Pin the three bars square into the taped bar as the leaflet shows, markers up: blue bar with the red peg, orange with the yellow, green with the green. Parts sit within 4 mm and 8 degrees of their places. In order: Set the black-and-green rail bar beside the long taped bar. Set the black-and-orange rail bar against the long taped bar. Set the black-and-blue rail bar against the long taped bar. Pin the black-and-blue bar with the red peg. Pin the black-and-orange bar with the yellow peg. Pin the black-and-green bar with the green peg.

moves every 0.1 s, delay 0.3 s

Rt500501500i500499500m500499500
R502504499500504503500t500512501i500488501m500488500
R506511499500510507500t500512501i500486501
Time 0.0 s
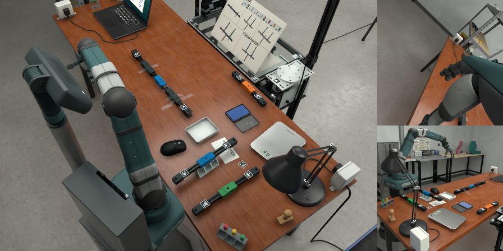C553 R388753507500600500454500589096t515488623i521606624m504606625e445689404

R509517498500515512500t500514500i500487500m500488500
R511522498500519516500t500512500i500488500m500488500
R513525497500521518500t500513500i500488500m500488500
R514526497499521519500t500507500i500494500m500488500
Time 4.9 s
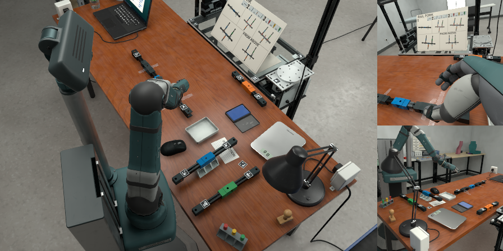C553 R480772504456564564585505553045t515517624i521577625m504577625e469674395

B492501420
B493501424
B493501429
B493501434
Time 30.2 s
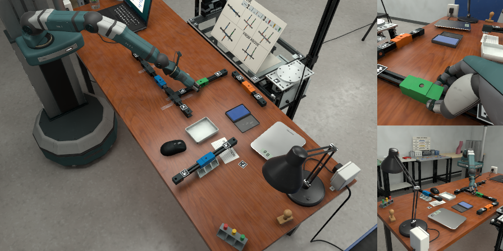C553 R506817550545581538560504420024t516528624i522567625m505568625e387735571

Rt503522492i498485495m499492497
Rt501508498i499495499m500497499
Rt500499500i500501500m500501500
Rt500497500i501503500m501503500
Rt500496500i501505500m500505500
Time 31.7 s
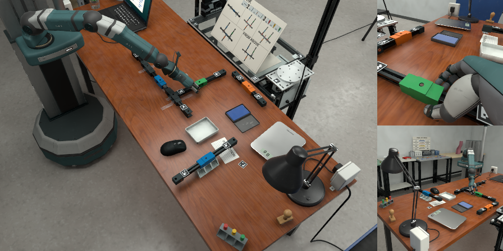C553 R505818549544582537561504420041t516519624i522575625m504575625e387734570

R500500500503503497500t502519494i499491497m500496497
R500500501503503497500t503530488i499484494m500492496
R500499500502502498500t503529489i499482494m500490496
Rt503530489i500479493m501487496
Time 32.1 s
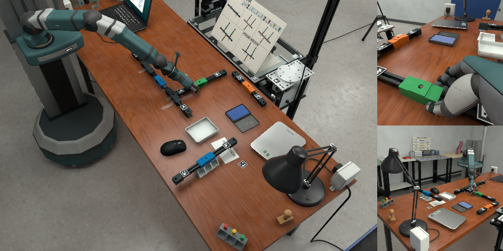C553 R505818549549578539557505418027t515526625i521567625m504567626e386733570

hold
Ri499479493
R500499502499499500500t504530488i498480493
R500499504
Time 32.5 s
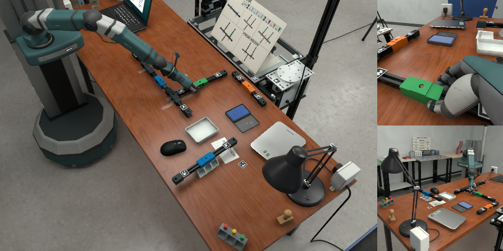C553 R505818549552576539555505417024t515528624i522567625m504567625e386733570

R500499503499499500500
hold
hold
hold
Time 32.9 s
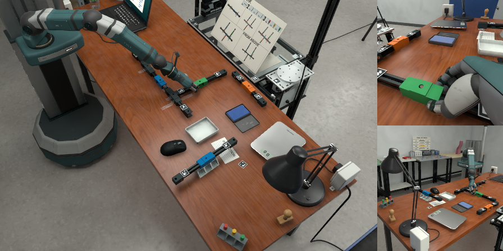C553 R505818550551576539556505417024t515528624i520567625m504567625e386733571

hold
R499499501
R499498501
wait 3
R500499499499499502500
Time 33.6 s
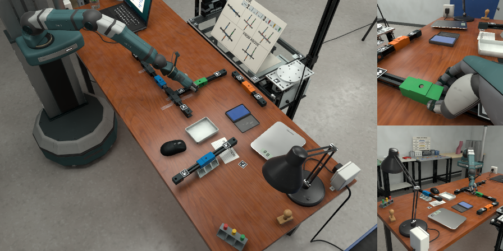C553 R505817551551577539556504417024t515528624i520567625m504567625e386732571

R500498498497497504500
hold
hold
R500499500
hold
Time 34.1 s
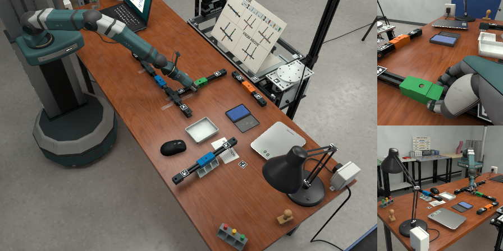C553 R505817550548579538558505419024t515528624i520567625m504567626e386733571

hold
R499499500499499501500
hold
hold
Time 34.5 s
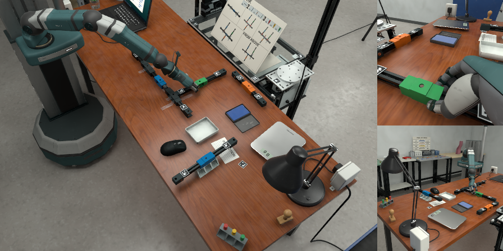C553 R505817550547579538558504419024t515528624i520567625m504567626e387733570

R499498501
hold
R499499501
hold
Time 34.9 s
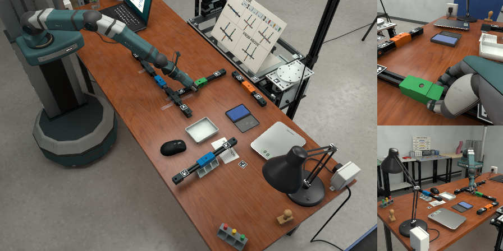C553 R505817550546580538559504419024t515528624i520567625m504567626e387733570

R499499500
hold
Rt503523492i500485495m500491496
Rt501508498i500495499m500497499
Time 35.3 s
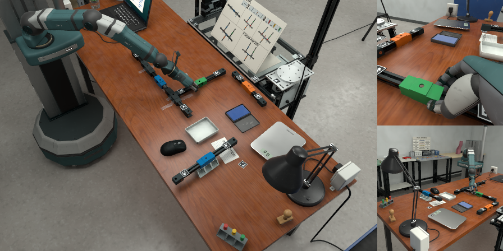C553 R505817550546580538559504419024t515528624i520567625m504567626e386733571

Rt500499500i500501500m500501500
Rt500497500i500503500m500503500
Rt500496500i500505500m500505500
Rt501491500i500509500m500508500
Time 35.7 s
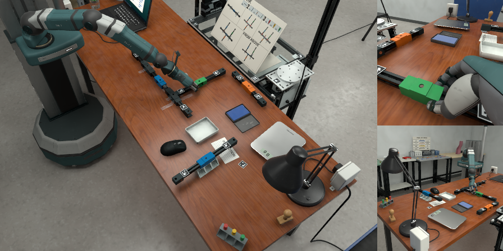C553 R505817550546580538559504419026t515527624i521567625m504568626e386732571

Rt501493500i500505500m500505500
Rt500496500
hold
hold
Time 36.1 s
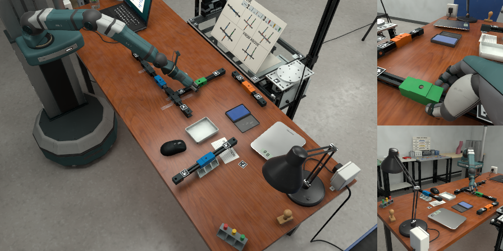C553 R505817550546580538559504419037t515522624i521573625m504573626e386732571

Rt500501500
hold
hold
R500501500
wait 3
R500483499t500498500i500502500m500502499
R499467499
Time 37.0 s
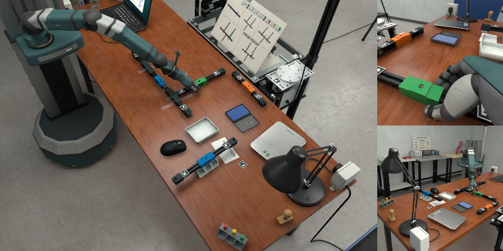C553 R505817550546580538559504419042t515518624i521576625m504576626e386732571

R494458497m500501500
R486462493499500501500
R471473483496500502500
R455485474494500502500
